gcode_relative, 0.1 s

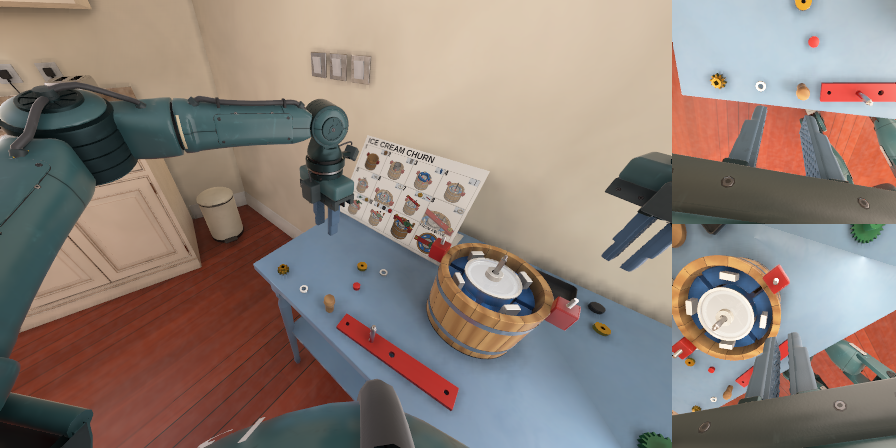R 388 -331 331, 0 0 -100, -84 -55 0, 10. L 507 94 239, 0 2 -100, -66 -75 -1, 34. Base. Head 9 39. Camera 114 13 562, 77 12 -63, 15 -99 0

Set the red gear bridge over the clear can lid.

M100 (base) -0.6 -0.5 0.4
